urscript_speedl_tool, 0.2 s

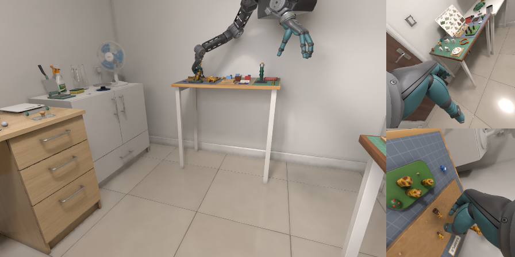R 55 186 1887, 48 78 40, -86 32 40, 13, tips 15 27 124, 15 67 125, 6 43 74, -10 40 66. L 411 24 926, -8 100 1, -58 -6 81, 96, tips 15 12 123, 21 -106 124, 4 -106 125, -13 -107 122. Base. Camera 1063, -1 34 94, 100 3 0

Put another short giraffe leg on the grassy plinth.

speedl(in_tool([-0.016, 0.005, 0.011, 0.48, 0.74, -0.31]), a=5) # right
rq_move(222) # right
set_thumb([0.000, 0.000, 0.000]) # right
set_index([0.000, 0.000, 0.000]) # right
set_middle([0.000, 0.000, 0.000]) # right
set_ring([0.000, 0.000, 0.000]) # right
speedl(in_tool([0.000, 0.000, 0.000, 0.00, 0.00, 0.00]), a=5) # left
rq_move(0) # left
set_thumb([0.000, 0.000, 0.000]) # left
set_index([0.000, 0.000, 0.000]) # left
set_middle([0.000, 0.000, 0.000]) # left
set_ring([0.000, 0.000, 0.000]) # left
set_base([0.000, 0.000, 0.00])
